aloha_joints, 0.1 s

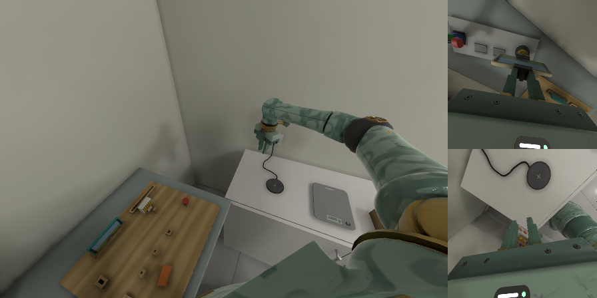R joints 74 55 -81 72 112 -98 132, 509 -422 1050, 1 0 -100, -100 -9 -1, 20. L joints 42 91 -59 101 109 -83 100, 332 542 1056, 2 4 -100, 91 -42 0, 22. Torso joints 482. Base. Camera 103 -35 1527, 68 -31 -67, -41 -91 0
[0.737, 1.595, -1.036, 1.762, 1.899, -1.456, 1.753, 0.20, 1.289, 0.956, -1.405, 1.264, 1.947, -1.702, 2.305, 0.18, 0.482, 0.000, 0.000, 0.000]

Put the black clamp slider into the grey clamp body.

[0.743, 1.603, -1.028, 1.770, 1.912, -1.473, 1.755, 0.20, 1.289, 0.956, -1.405, 1.264, 1.947, -1.702, 2.305, 0.18, 0.482, 0.000, 0.000, 0.000]
